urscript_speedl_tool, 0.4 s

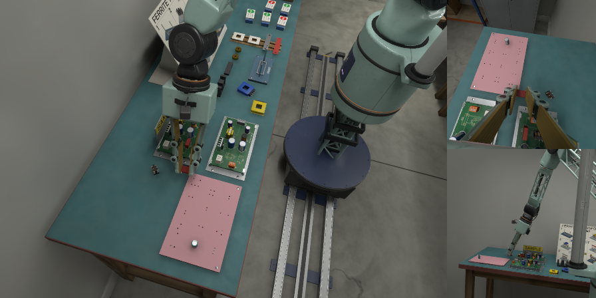R -55 712 407, -6 92 -40, -97 3 22, 26. Base. Camera 772, 6 84 55, 100 -7 0

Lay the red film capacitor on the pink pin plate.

speedl(in_tool([0.041, -0.145, 0.047, -0.14, 0.05, 0.05]), a=5)
rq_move(255)
set_base([0.000, 0.000, 0.000])
